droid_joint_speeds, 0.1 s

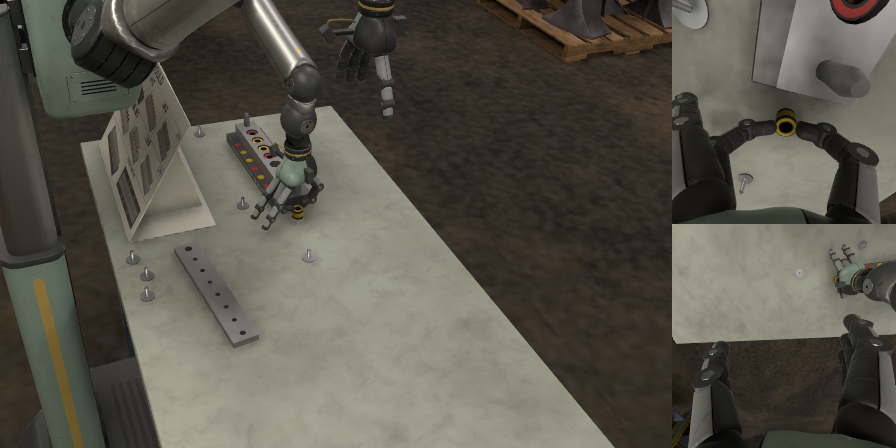R joints -36 138 48 111 -76 35 59, 487 -275 417, 0 0 -100, 0 100 0, 126, tips 0 -75 145, 23 74 147, 0 74 147, -23 74 147. L joints 77 -2 -114 79 -64 -8 3, 448 -55 19, 0 0 -100, 98 20 0, 19, tips 0 21 129, 23 -95 135, 0 -15 130, -23 -95 135. Torso joints 880. Base. Camera -77 -1306 1008, 36 71 -60, 91 -41 6

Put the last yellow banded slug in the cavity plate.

[0.00, 0.00, 0.00, -0.01, 0.00, 0.00, 0.00, 0.00, 0.000, 0.000, 0.000, 0.000, 0.000, 0.000, 0.000, 0.000, 0.000, 0.000, 0.000, 0.000, 0.01, 0.00, 0.01, 0.01, -0.01, 0.00, 0.01, 0.97, 0.000, 0.000, 0.000, 0.000, 0.015, 0.013, 0.000, 0.012, -0.006, 0.000, 0.014, 0.003, 0.000, 0.000, 0.000, 0.00]
